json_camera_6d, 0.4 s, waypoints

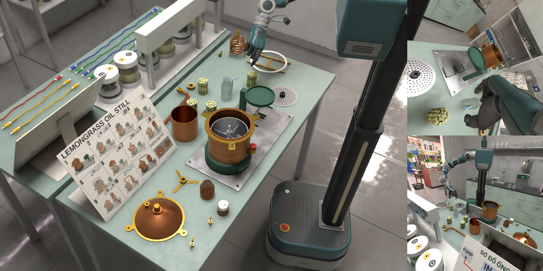R 214 -334 1785, -26 66 71, -12 71 -70, 36, tips 15 12 124, 15 82 125, 6 43 74, -10 40 66, -21 39 59. Base. Camera 1250, -1 -69 -73
{"arm": {"position": [0.214, -0.334, 1.785], "rotation": [0.959, 0.263, 0.104, -0.118, 0.708, -0.696], "gripper": 0.036, "thumb": [0.015, 0.012, 0.124], "index": [0.015, 0.082, 0.125], "middle": [0.006, 0.043, 0.074], "ring": [-0.010, 0.040, 0.066], "little": [-0.021, 0.039, 0.059]}, "base": [0.000, 0.000, 0.000]}

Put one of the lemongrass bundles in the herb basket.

{"arm": {"position": [0.225, -0.304, 1.867], "rotation": [0.954, 0.247, 0.171, -0.064, 0.724, -0.687], "gripper": 0.036, "thumb": [0.015, 0.012, 0.124], "index": [0.015, 0.081, 0.125], "middle": [0.006, 0.043, 0.074], "ring": [-0.010, 0.041, 0.065], "little": [-0.021, 0.039, 0.059]}, "base": [0.000, 0.000, 0.000]}
